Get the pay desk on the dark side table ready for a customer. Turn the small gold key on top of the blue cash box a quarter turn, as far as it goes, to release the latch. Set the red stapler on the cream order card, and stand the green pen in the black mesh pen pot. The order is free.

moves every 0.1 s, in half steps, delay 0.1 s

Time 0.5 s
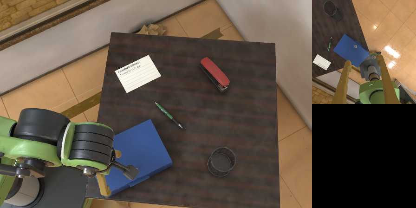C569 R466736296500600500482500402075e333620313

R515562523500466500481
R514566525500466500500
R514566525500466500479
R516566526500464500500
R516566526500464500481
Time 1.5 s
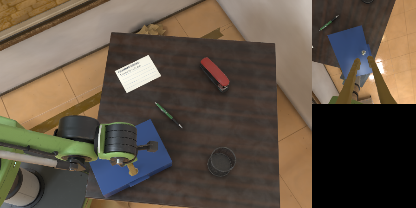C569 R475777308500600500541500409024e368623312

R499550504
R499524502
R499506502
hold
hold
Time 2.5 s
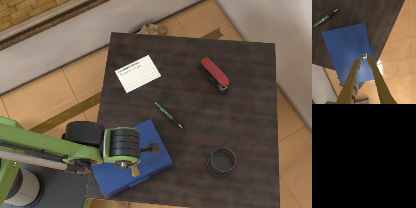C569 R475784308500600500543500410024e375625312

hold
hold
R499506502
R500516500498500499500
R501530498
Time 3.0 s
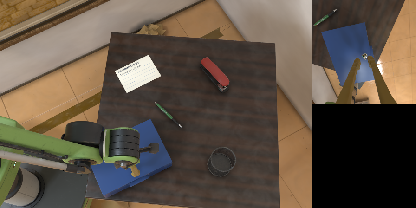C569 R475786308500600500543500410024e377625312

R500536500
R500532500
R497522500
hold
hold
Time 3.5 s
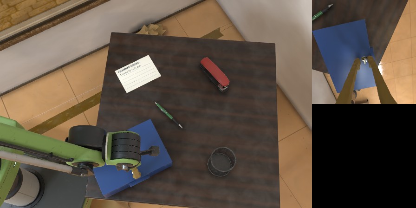C569 R475793308500600499543499410024e384628311

R500498500500500500476
hold
R499498502
hold
hold
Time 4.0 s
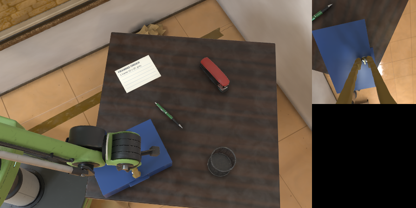C569 R475793308500600500543499410009e384628311

hold
hold
hold
hold
hold
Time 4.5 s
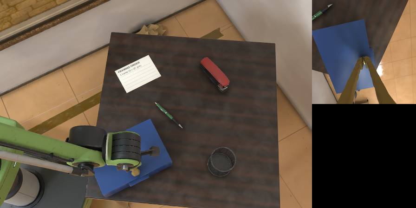C569 R476793308500600499543499410002e384628311

R499498502500484500500
R499498502500462500500
R499498502500440500500
R499498502500424500500
R499498502500414500500
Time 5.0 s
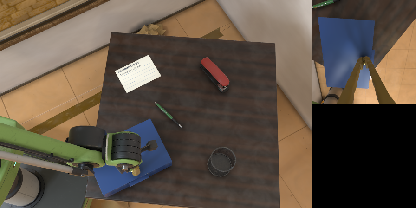C569 R476793308500600500576500435002e384628311

R499498502500410500500
R499498502500408500500
R499498502500408500500
R499498502500418500500
R499498502500430500500
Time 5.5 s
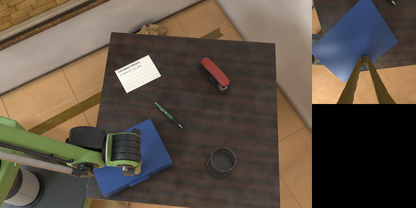C569 R476793308500600501599500512002e384628311

R499498502500444500500
R499498502500458500500
R499498502500470500500
R499498502500480500500
hold
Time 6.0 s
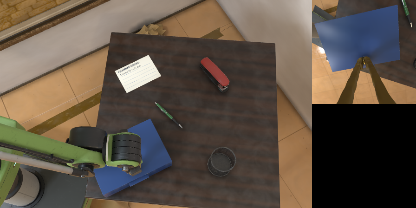C569 R475793308500600501589500546002e384628311

hold
R497498500500502500500
hold
hold
hold
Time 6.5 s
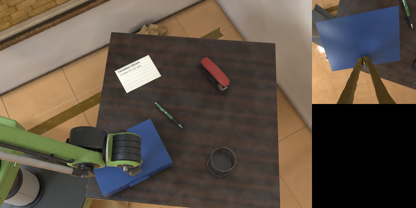C569 R475793308500600501589500546002e384628311

hold
R497498500500498500514
hold
hold
hold
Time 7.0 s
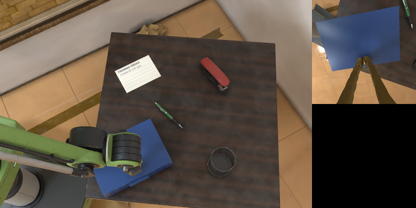C569 R475793308500600501589500546012e384628311

R500498500
hold
R499488502
R499470502
R500448507498500499500
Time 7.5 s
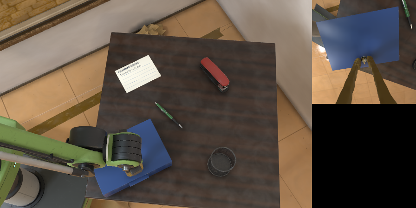C569 R476791308500600501588500547020e382627311

R505426521495498496500
R512428545490494493500
R523450574484490491500
R534478596481488489503
R536496605481488486500
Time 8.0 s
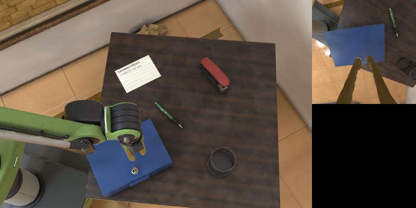C569 R481777323506599489585501552020e371624317

R533508605479486485505
R533514605479486485500
R534518603482488484500
R534522603484488484500
R532530602483486486500
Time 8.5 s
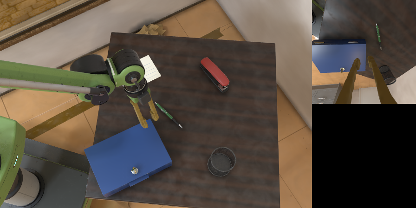C569 R491781350521594472579501562025e382629331

R532538597483488486500
R526554583488490486503
R520568564491492489500
R512568538495494494500
R503554517
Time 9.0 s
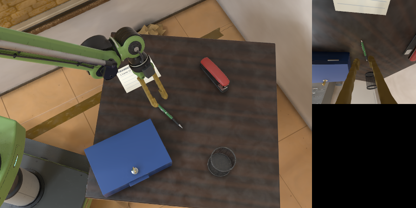C569 R498797370534586463573501568028e398640349

R498532503500500500500
R497512500
hold
hold
hold
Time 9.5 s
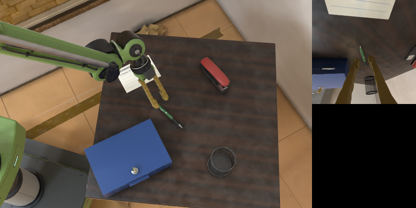C569 R498801370534586463573501568028e401643351

R498508496500498500500
R497518493
R499532494503498500500
R500538497
R498534499
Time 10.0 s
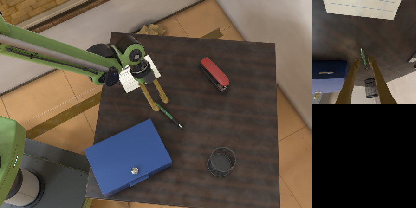C569 R498808369535587465572499569028e405646353

R497524500
R497512500
hold
hold
R499496502500500500472
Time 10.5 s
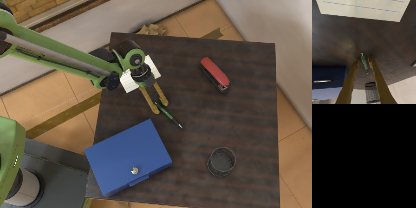C569 R498811368535587465572500570028e407648354

R499498502
hold
hold
hold
hold
